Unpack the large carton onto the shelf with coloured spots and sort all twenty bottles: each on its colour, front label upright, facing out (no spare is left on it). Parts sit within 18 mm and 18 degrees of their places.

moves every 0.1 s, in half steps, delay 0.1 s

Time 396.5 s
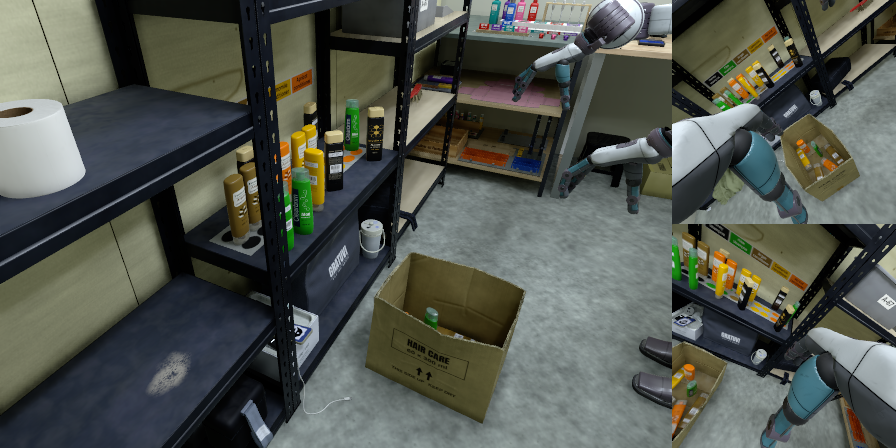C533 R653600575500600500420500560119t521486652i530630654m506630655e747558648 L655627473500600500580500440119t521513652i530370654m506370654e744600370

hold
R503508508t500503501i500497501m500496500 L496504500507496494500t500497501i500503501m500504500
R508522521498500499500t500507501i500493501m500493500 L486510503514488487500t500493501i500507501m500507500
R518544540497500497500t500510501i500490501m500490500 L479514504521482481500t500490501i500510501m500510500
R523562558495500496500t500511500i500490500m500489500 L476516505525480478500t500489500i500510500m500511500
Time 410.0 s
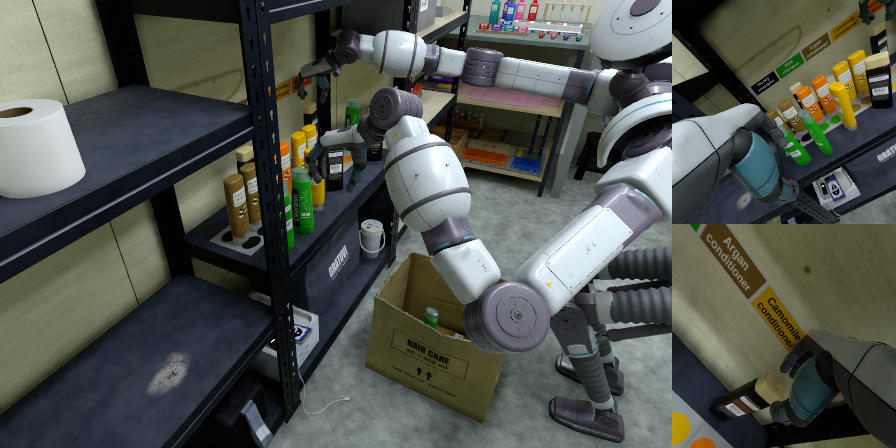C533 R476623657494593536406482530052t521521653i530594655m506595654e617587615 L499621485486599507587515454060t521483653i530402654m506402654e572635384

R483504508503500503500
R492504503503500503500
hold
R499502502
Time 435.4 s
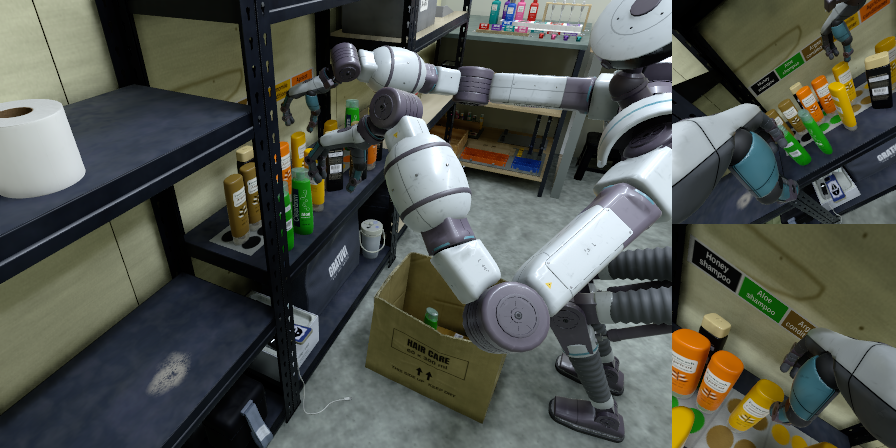C533 R469624588485599508410483541055t521521653i530596655m505596654e609599604 L499621485486599507587515454060t521483653i530402654m506402654e572635384

hold
hold
R500522500
R498542499
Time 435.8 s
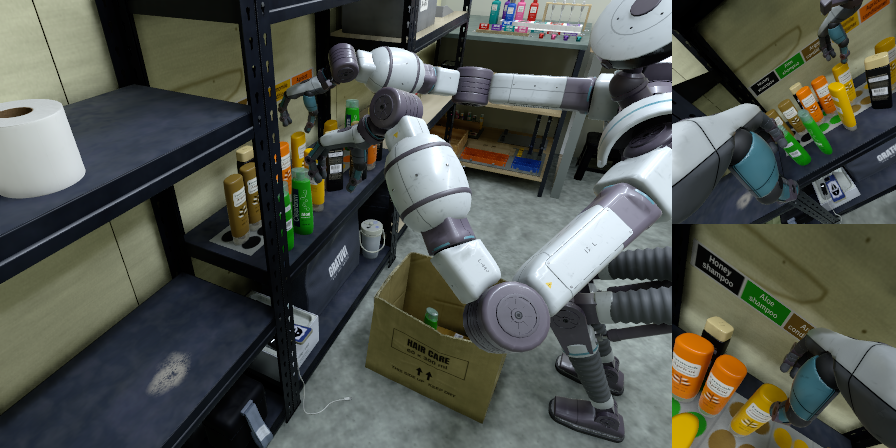C533 R468623587485598508410483540055t521521653i530596655m505596654e609599603 L499621485486599507587515454060t521483653i530402654m506402654e572635384

R498550499
R500540500t500502500i500498500m500498500
R500532500t500504500i500495500m500496500
R500524500t500507500m500498500
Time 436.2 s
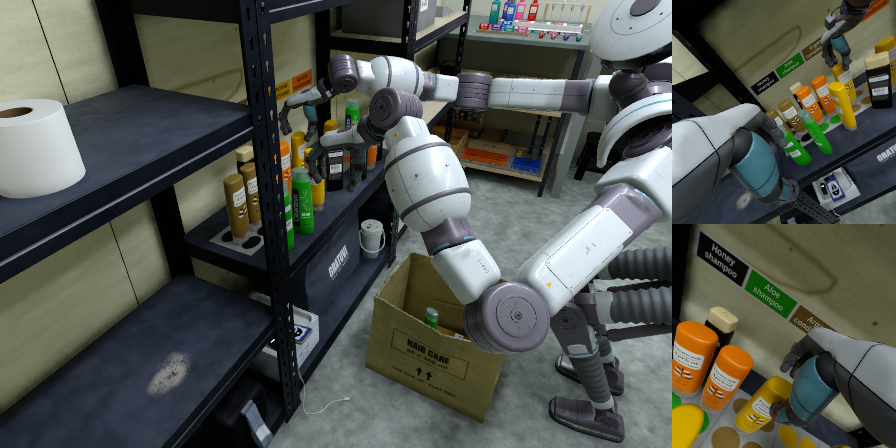C533 R467632586485598508410483540054t521521653i530596655m505595654e609604603 L499621485486599507587515454060t521483653i530402654m506402654e572635384

R500512500t500501500i500499500
Rt500502500i500498500m500497500
Rt500504500i500495500m500493500
Rt500508500i500492500m500490500
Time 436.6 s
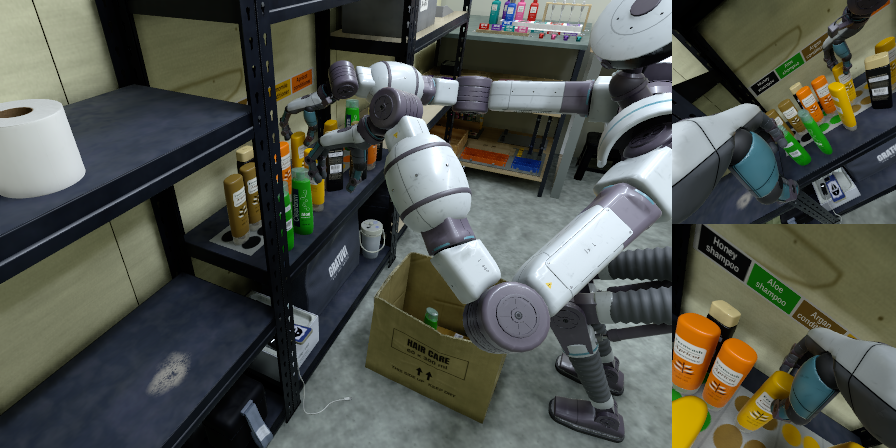C533 R467635586484598508410483540047t521525653i530592655m506593654e610606603 L499621485486599507587515454060t521483653i530402654m506402654e572635384

Rt500504500i500495500m500495500
Rt500499500i500499500m500495500
Rt501512497i500492498m500497498
Rt502526493i500484495m501494497
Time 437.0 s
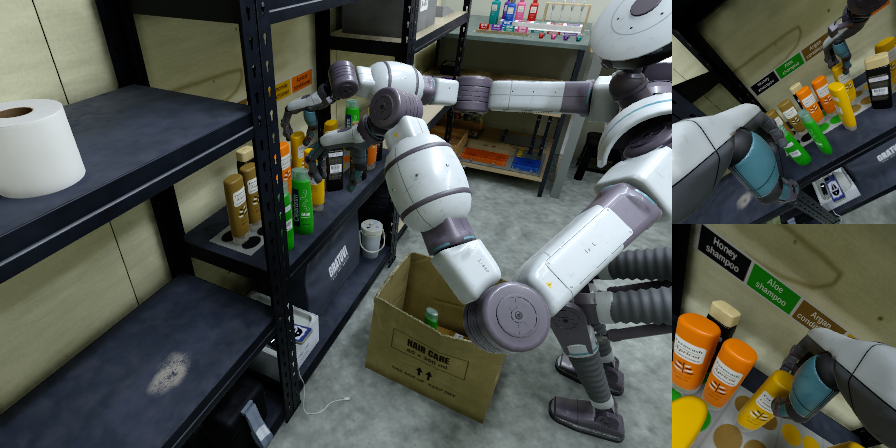C533 R468635586484598508410483540037t521527653i530586655m506584655e610606603 L499621485486599507587515454060t521483653i530402654m506402654e572635384

Rt503535489i500479493m501491496
R500498500
R499486502t504533490i499479494m500489497e501488503
R501476507499500502500e501480509
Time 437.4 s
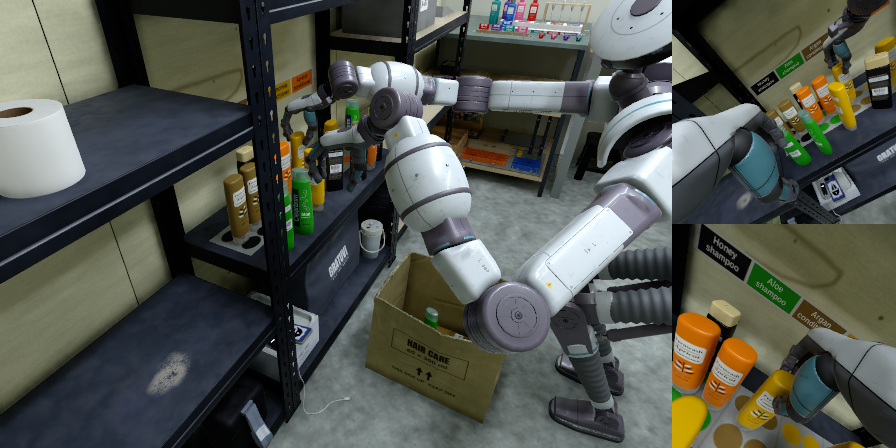C533 R468635587485599508410483540032t521531653i530584654m506584654e610606603 L499621485486599507587515454060t521483653i530402654m506402654e572635384

R508470523e507482518
R515476546500502500500t504531490i500481494m500491497
R523484579500504500500t504528492i500483495m500492497
R527492605498506499500t503525493i500484496m501493498
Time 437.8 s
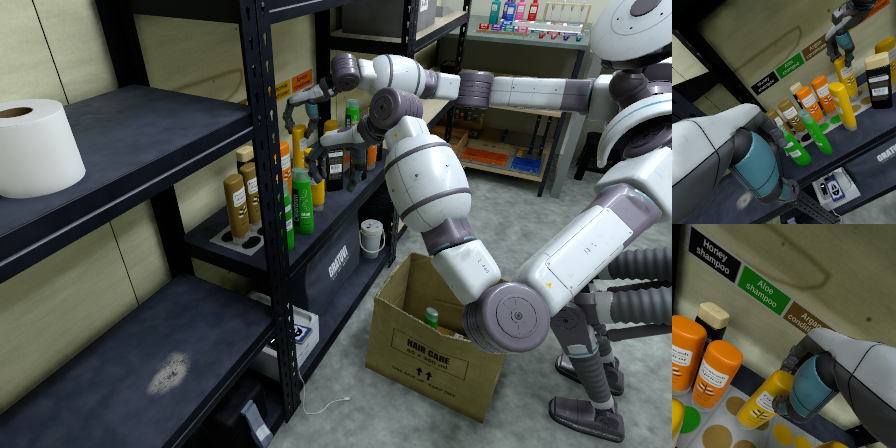C533 R469630593484598508411482541032t521531653i530584654m505583654e611603606 L499621485486599507587515454060t521483653i530402654m506402654e572635384

R528500618498506499500t503524494i499485496
R528500617500506500500t503523494i499486496m501494498e535498545
R538496610500504500500t503522495i499487497m500494498e541496552
R546490605500502500500t503521495e545496556
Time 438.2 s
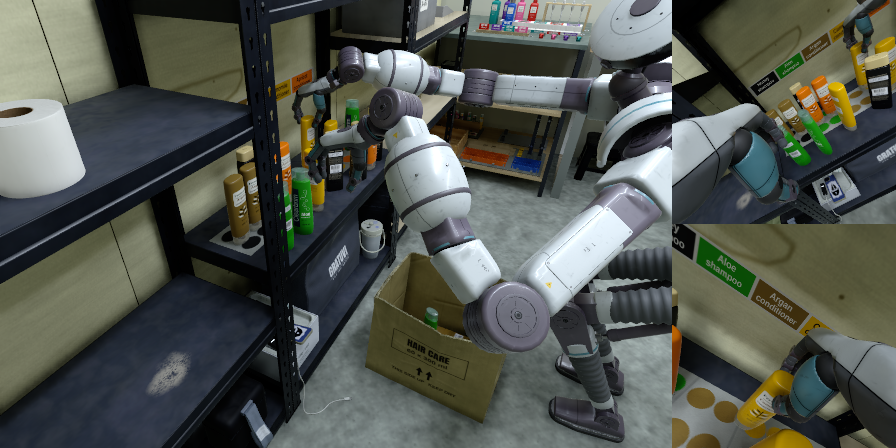C533 R475631617485599508412483545033t521530653i530584654m506583654e618604615 L499621485486599507587515454060t521483653i530402654m506402654e572635384

R544498595499502497500e543502547
R534508582t502520495i500487497m500495498e532504533
R519512556i500488497e518504519
R509508534t502519495
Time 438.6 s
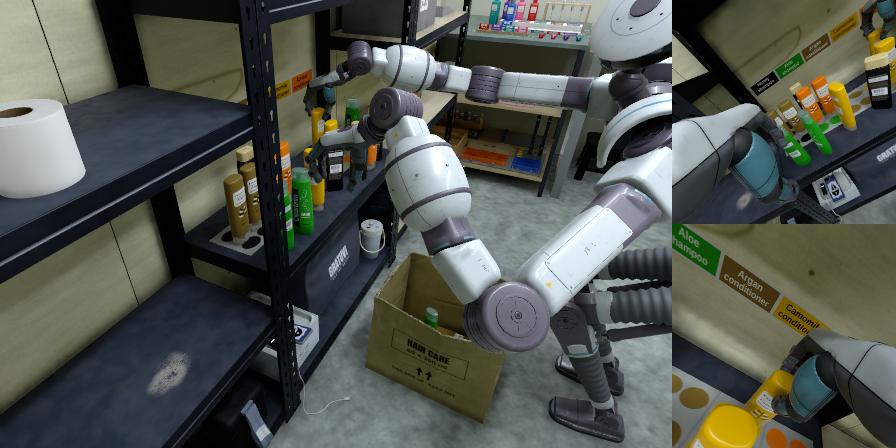C533 R483631636486599507413484546033t522530653i530584655m506583654e626604625 L499621485486599507587515454060t521483653i530402654m506402654e572636384

R501502513
hold
R500498500
Rt502521494i500486496m500494498
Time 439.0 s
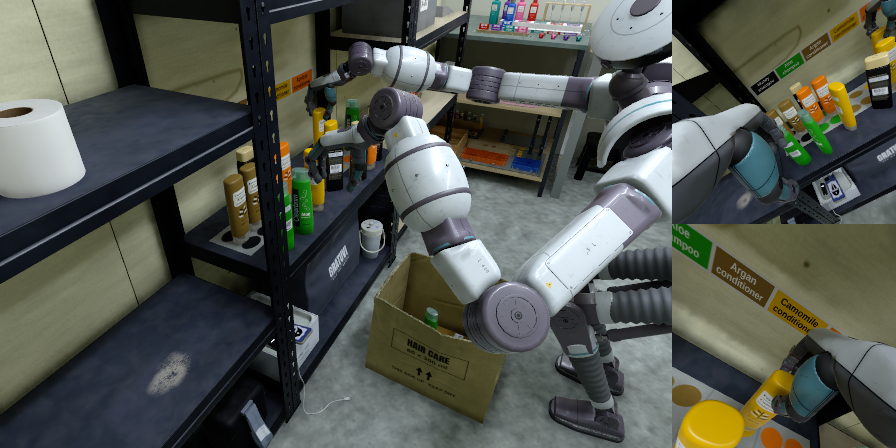C533 R484632639486599507413484546033t522530653i530584655m506584654e628604626 L499621485486599507587515454060t521483653i530402654m506402654e572635384

hold
hold
R503506499t502523494i499486496
R504512502503500499500t502525493i499485496m501493498
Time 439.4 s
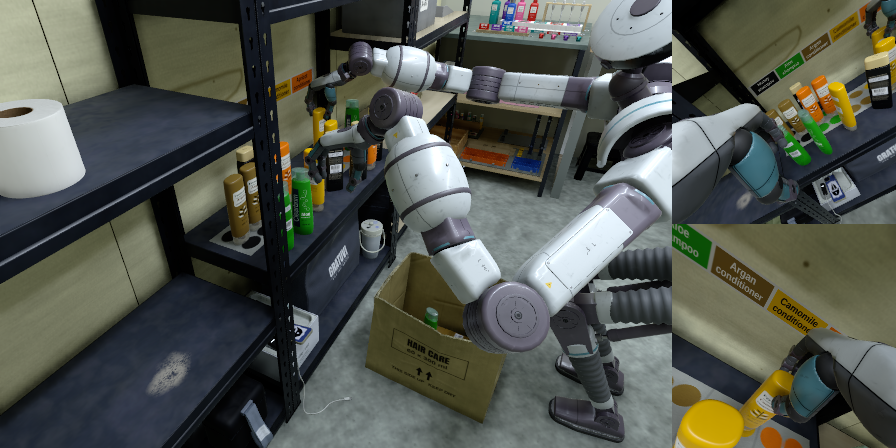C533 R484632639486599507413484546033t522530653i530584654m505583654e628604626 L499621485486599507587515454060t521483653i530402654m506402654e572635384

R504514502
R500512500500500500500t502519495i500488497m500495498
Rt501506499i500496499m500498499
R500504500t500499500i500501500m499500500
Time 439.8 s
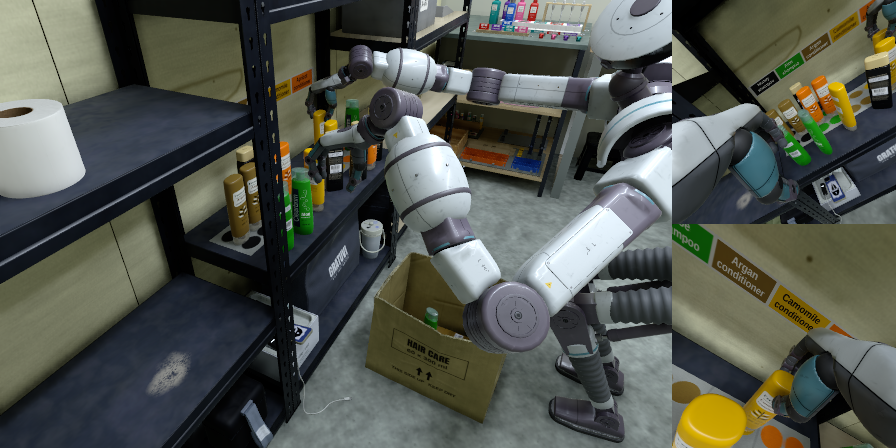C533 R484635639486599508413484546033t521530653i530584654m506583654e628606626 L499621485486599507587515454060t521483653i530402654m506402654e572635384

Rm500501500
Rt500499500i500501500m500501500
R500504500i500501500m500501500
Rt501497500i500503500m500503500
Rt501496500i500505500m500506500
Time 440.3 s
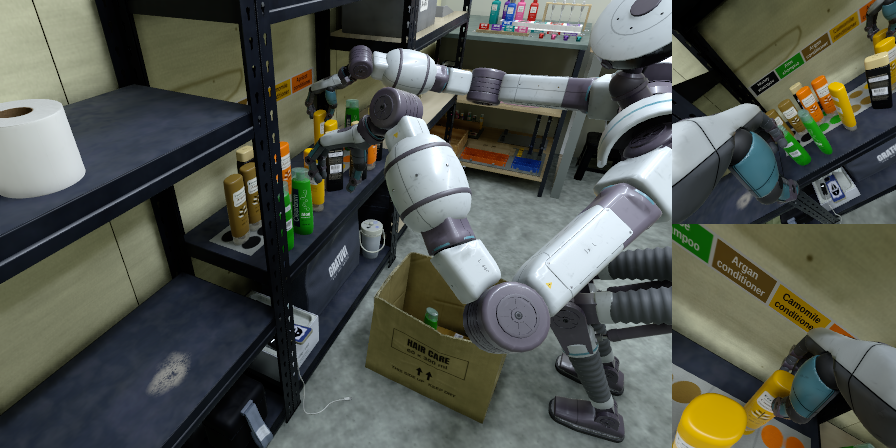C533 R484635639486599508413484546037t521528653i530586655m505585654e628606626 L499621485486599507587515454060t521483653i530402654m506402654e572635384

Ri500504500
Rt500499500
R500496500i500501500
R500480500t500498500i500503500m500503500
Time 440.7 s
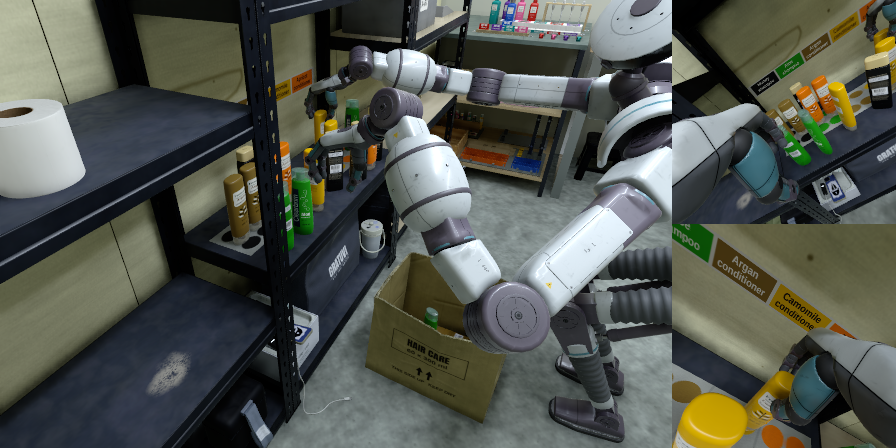C533 R484636639486599508413484546046t522524653i530591655m505591654e628606626 L499621485486599507587515454060t521483653i530402654m506402654e572635384

R500462500
R501454498
R502460496501496498500
R501470487503484497500
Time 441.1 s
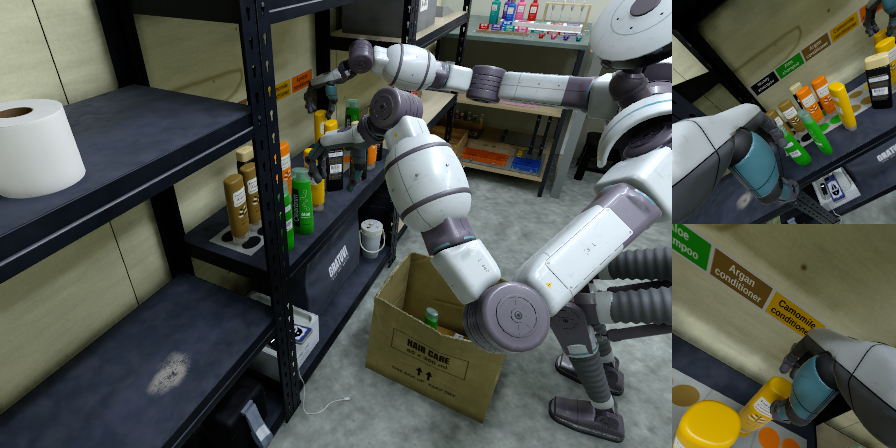C533 R484629639486599508413484546050t522523653i530593655m505594654e628603626 L499621485486599507587515454060t521483653i530402654m506402654e572635384

R503480477506472496500e506486507
R508490462511458494500e511492511
R511494455514446493500e509496510
R513500449514440493500
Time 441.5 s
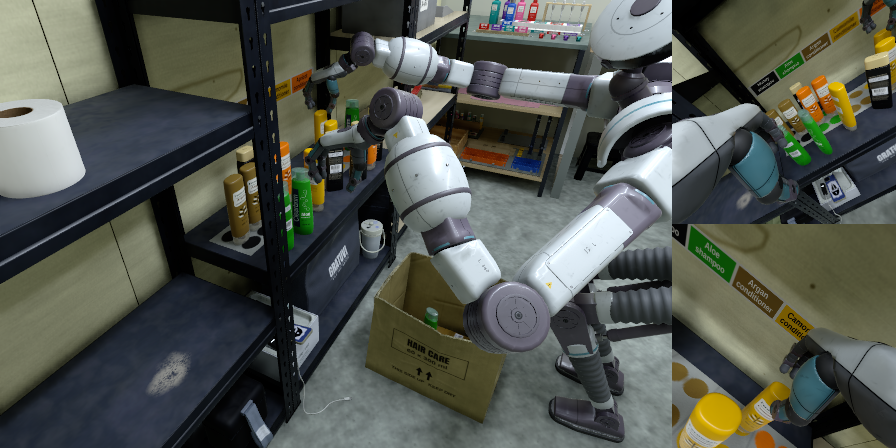C533 R485625634487599510405485528051t522523653i530594655m505594654e628601627 L499621485486599507587515454060t521483653i530402654m506402654e572635384

R511500448516438494500
R511502450515440496500
R511500450514442497500
R511500455512446498500
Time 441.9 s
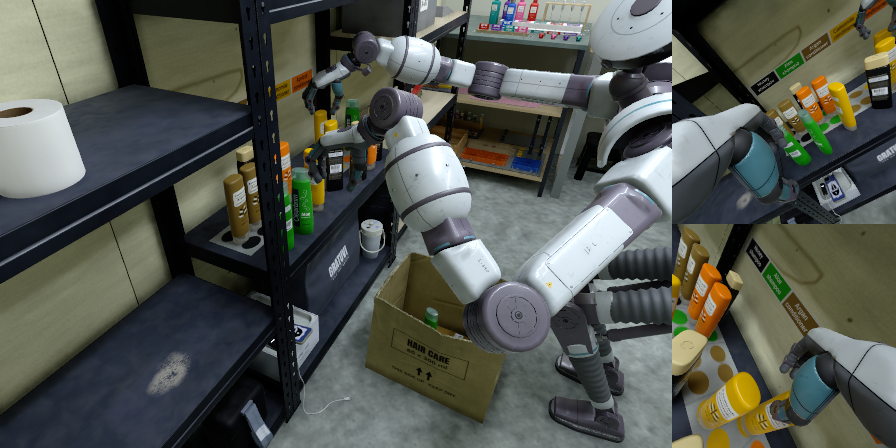C533 R487624624486598517402489484051t522523653i530594655m505594654e630602628 L499621485486599507587515454060t521483653i530402654m506402654e572635384

R510500456511448500500
R509498458510450502500e497502497
R509498458510448502500e496502494
R511496459512446503500e491502492
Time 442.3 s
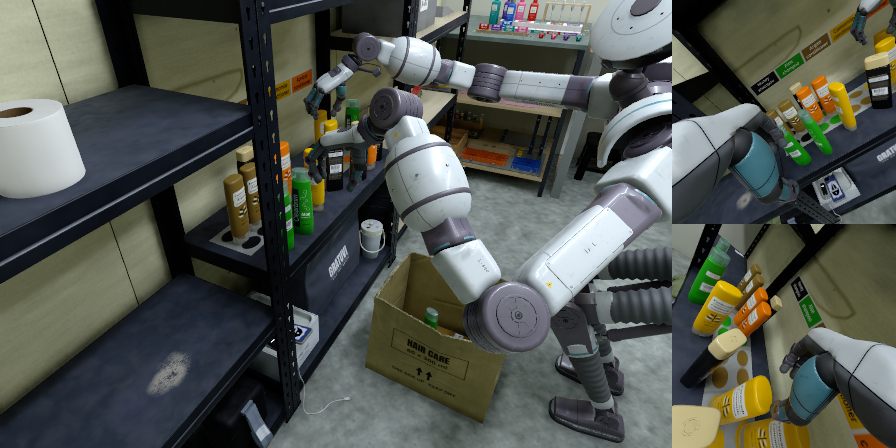C533 R489624615478596519415491448051t522523653i530594655m505594654e629603628 L499621485486599507587515454060t521483653i530402654m506402654e572635384

R512498457511444505500e486506487
R510498456508442506500e483504484
R510498456508438506500
R511502459508440506500
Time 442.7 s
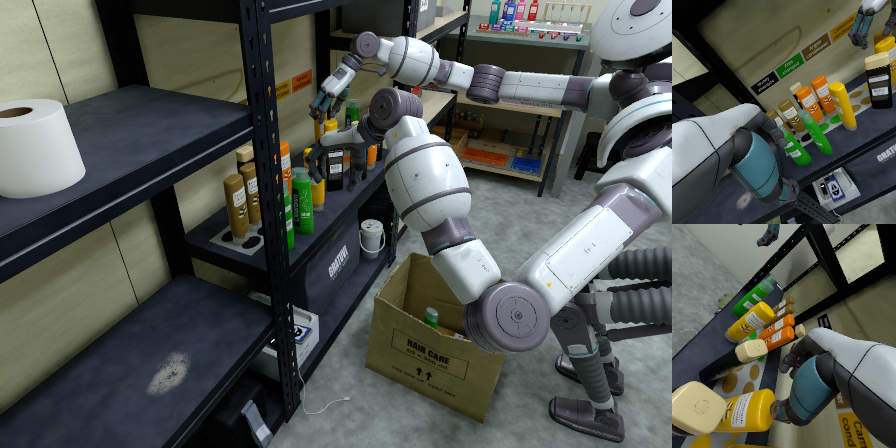C533 R491623606467593516442494419051t522523653i530594655m505594654e627604626 L499621485486599507587515454060t521483653i530402654m506402654e572635384

R510502461506442507500
R511504465505446504500
R510502467503448503500
R512500468504450502500
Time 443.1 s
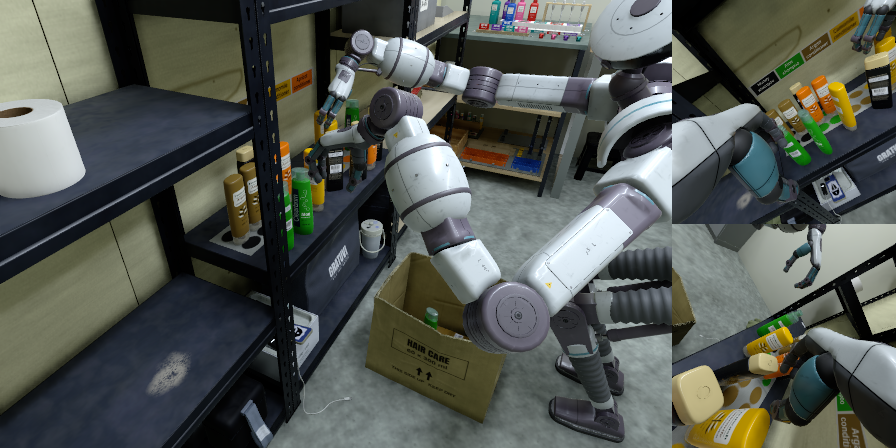C533 R493623597458591505481497402051t522523653i530594655m505594654e623605621 L499621485486599507587515454060t521483653i530402654m506402654e572635384

R513500469502450501500
R513500469503452499500
R514500473503458497500e465466461
R511500481504470495500
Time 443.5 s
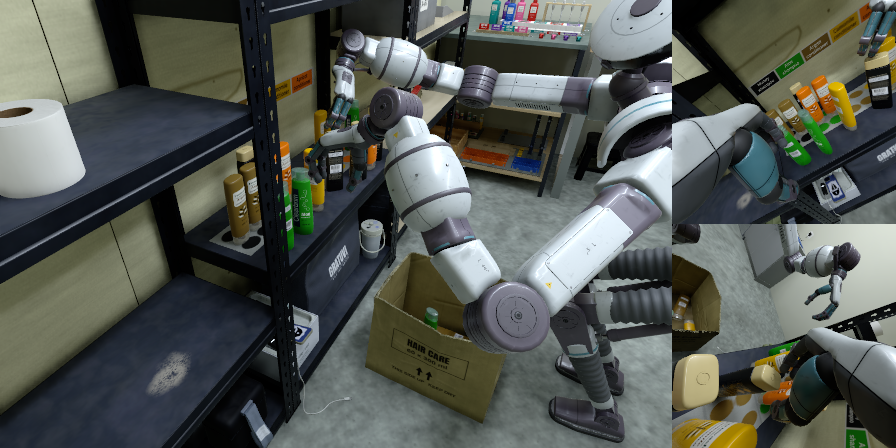C533 R495623590457590491517498401051t522523653i530594655m505594654e616602613 L499621485486599507587515454060t521483653i530402654m506402654e572635384

R507500490503482497500
R503500497
R503500499501498498500
hold
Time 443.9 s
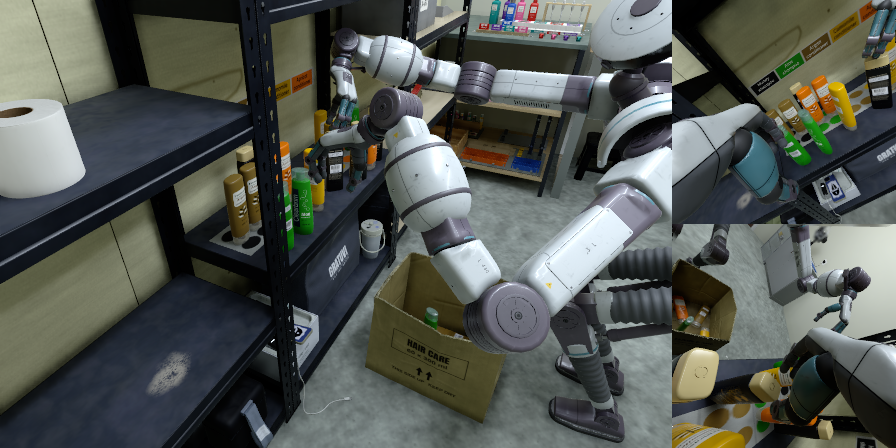C533 R497623587459590486532500405051t522523653i530594655m505594654e613598609 L499621485486599507587515454060t521483653i530402654m506402654e572635384

hold
R500522500
R500542500501502498500
R500550500
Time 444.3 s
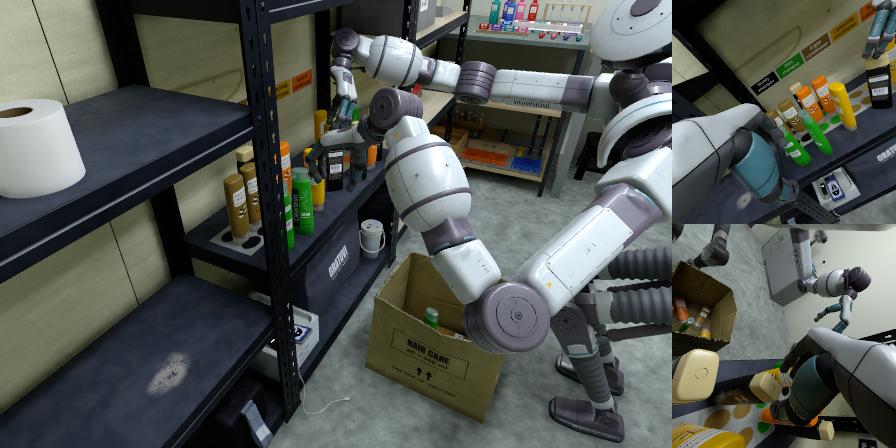C533 R497624587460591487532500405051t522523653i530594655m505594654e612599609 L499621485486599507587516454060t521483653i530402654m506402654e572635384

R500540500500502500500t500502500i500498500m500499500
R502532501t500504500i500496500m500495500
R502522501t500508499i500495499m501498499
R500512500t500501500i500499500m501500500
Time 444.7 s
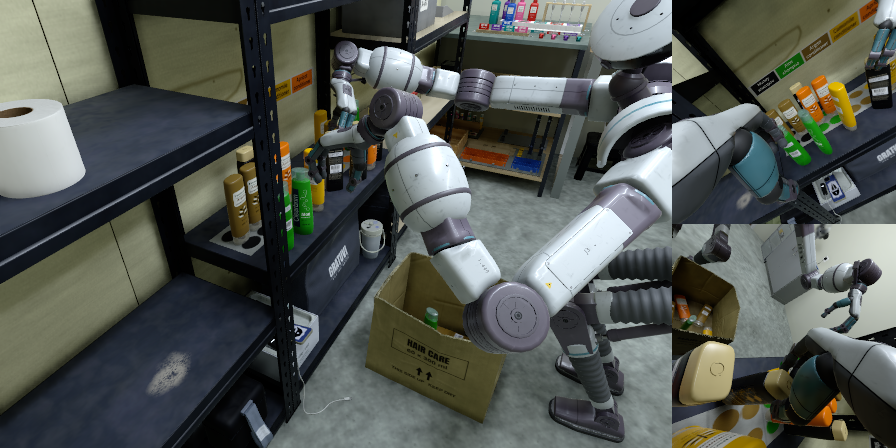C533 R497633587460591487530500405047t522524653i530592655m505592654e614604610 L499621485486599507587515454060t521483653i530402654m506402654e572635384

Rt500502500i500497500m500498500
Rt500504501i500494501m500494501
Rt500508500i500491500m500490500
Rt500504500i500495500m500494500
